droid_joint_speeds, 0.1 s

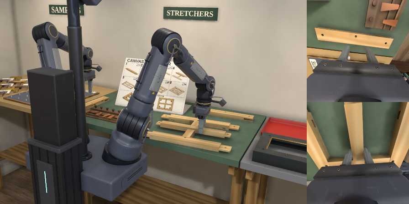R joints -12 13 -40 109 -12 53 64, 368 -381 25, -1 0 -100, -99 -13 1, 33. L joints 2 9 -10 101 -20 67 -91, 402 339 90, 0 0 -100, -100 -5 0, 50. Torso joints 453. Base. Camera -885 -812 560, 84 46 -30, 49 -87 2

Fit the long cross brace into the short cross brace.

[0.04, 0.06, 0.00, 0.03, 0.03, -0.09, -0.03, 0.78, 0.00, 0.00, 0.00, 0.00, 0.00, 0.00, 0.00, 0.54, 0.000, 0.000, 0.000, 0.00]
